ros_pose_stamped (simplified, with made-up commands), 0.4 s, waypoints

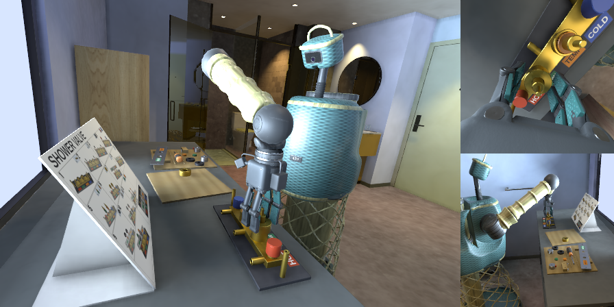R 747 162 77, -1 0 -100, -98 19 1, 55. Base. Camera 1194 411 364, -75 -61 -25, -65 76 9
pose: {position: {x: 0.7473, y: 0.1623, z: 0.0770}, orientation: {x: 0.635, y: -0.773, z: -0.002, w: 0.003}}
gripper: {position: 0.0554}
base: {forward: 0.0000, left: 0.0000, turn_left: 0.000}

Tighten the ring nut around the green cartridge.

pose: {position: {x: 0.7467, y: 0.1641, z: 0.0774}, orientation: {x: 0.903, y: -0.430, z: -0.006, w: 0.002}}
